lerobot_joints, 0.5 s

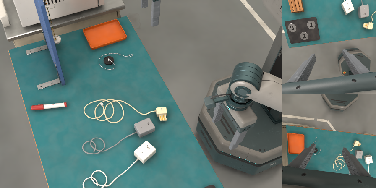R joints 100 26 -78 91 -80 105 -111, 618 -110 315, -1 1 -100, 3 100 1, 88. L joints 100 58 -86 101 -83 101 -136, 586 386 258, 1 0 -100, 1 -100 0, 88. Torso joints 685. Camera 1038 789 1254, -23 -52 -82, -92 39 1
{"right_j1.pos": 100.3, "right_j2.pos": 26.1, "right_j3.pos": -78.3, "right_j4.pos": 91.3, "right_j5.pos": -79.6, "right_j6.pos": 105.4, "right_j7.pos": -110.7, "right_grip.pos": 69, "left_j1.pos": 100.1, "left_j2.pos": 58.4, "left_j3.pos": -85.7, "left_j4.pos": 100.9, "left_j5.pos": -82.8, "left_j6.pos": 101.3, "left_j7.pos": -135.8, "left_grip.pos": 69, "t1.pos": 685.5}

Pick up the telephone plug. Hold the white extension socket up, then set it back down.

{"right_j1.pos": 100.0, "right_j2.pos": 26.9, "right_j3.pos": -83.3, "right_j4.pos": 89.0, "right_j5.pos": -72.8, "right_j6.pos": 94.8, "right_j7.pos": -95.4, "right_grip.pos": 52, "left_j1.pos": 95.8, "left_j2.pos": 48.1, "left_j3.pos": -87.8, "left_j4.pos": 95.1, "left_j5.pos": -91.2, "left_j6.pos": 93.0, "left_j7.pos": -124.3, "left_grip.pos": 62, "t1.pos": 686.0}
